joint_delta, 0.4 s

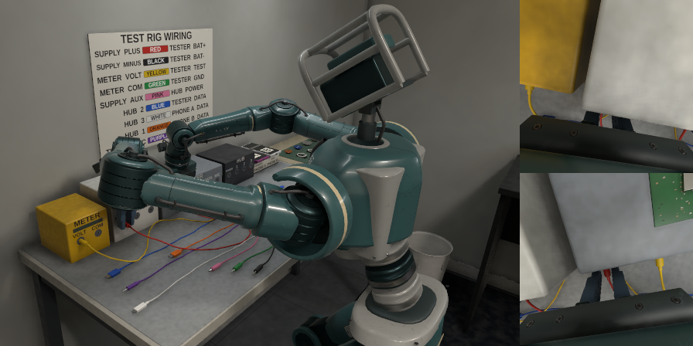R joints 102 -8 -104 58 -80 79 -114, 532 97 61, 17 1 -98, 0 -100 -1, 18. L joints 112 47 -116 93 -82 72 -137, 534 258 60, 17 -1 -98, 0 -100 1, 18. Torso joints 262. Base. Camera -299 853 611, 53 -76 -38, -81 -59 4

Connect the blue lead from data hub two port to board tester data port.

R505501503502502505501499 L505502502504502507501507 B500500500
